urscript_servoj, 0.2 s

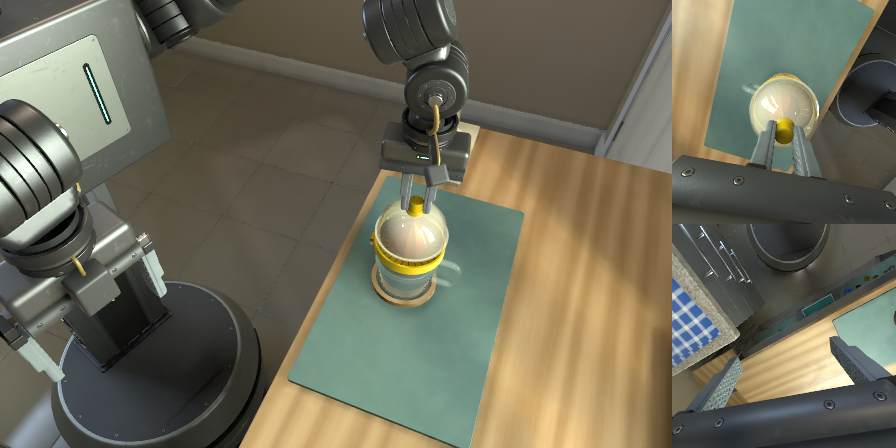R joints 153 9 -139 111 -37 46 -173, 457 -135 307, 0 0 -100, 0 100 0, 110. L joints 125 29 -126 94 -71 29 -94, 559 284 205, 0 0 -100, -90 -44 0, 21. Torso joints 645. Base. Camera 803 -196 762, -42 51 -76, 77 63 0
servoj([2.6642, 0.1602, -2.4185, 1.9443, -0.6378, 0.8107, -3.0107]) # right
rq_move(0) # right
servoj([2.1838, 0.5104, -2.1949, 1.6384, -1.2393, 0.5042, -1.6435]) # left
rq_move(207) # left
set_torso([0.645])
set_base([0.000, 0.000, 0.0000])

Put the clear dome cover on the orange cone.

servoj([2.6645, 0.1602, -2.4183, 1.9451, -0.6378, 0.8104, -3.0101]) # right
servoj([2.1600, 0.5180, -2.1924, 1.6530, -1.2238, 0.4757, -1.6294]) # left
rq_move(255) # left
set_base([0.000, 0.000, 0.0001])
